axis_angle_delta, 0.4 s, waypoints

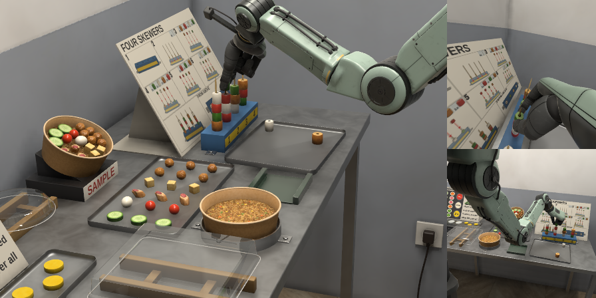R 814 97 147, 35 23 -91, 53 -85 -1, 5, tips 19 40 149, 21 74 150, 8 54 75, -13 52 68. Base. Camera -542 1154 672, 73 -56 -38, -62 -79 -2

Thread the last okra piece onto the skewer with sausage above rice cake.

position: 0.0 0.0 -1.1; rotation: 0.12 -0.99 -0.04 0.2; gripper: 0.0; thumb: 0.2 1.4 -0.4; index: 0.2 -1.4 -0.4; middle: 0.0 0.0 0.1; ring: 0.0 -0.1 0.0
